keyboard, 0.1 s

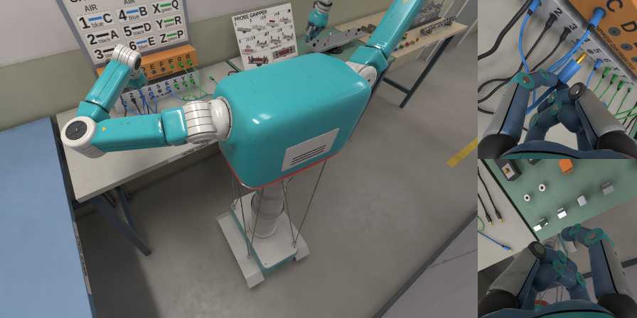R 335 480 1102, -14 98 13, 72 20 -66, 0, tips 0 18 95, 15 0 123, 0 -16 67, -15 0 123. L -408 558 824, -25 82 51, -38 -57 73, 0, tips 0 -18 95, 9 0 121, 0 16 67, -8 0 121. Base. Camera 1597, 1 78 62, 100 -1 0

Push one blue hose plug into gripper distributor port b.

L> a15 f10 w8 q2
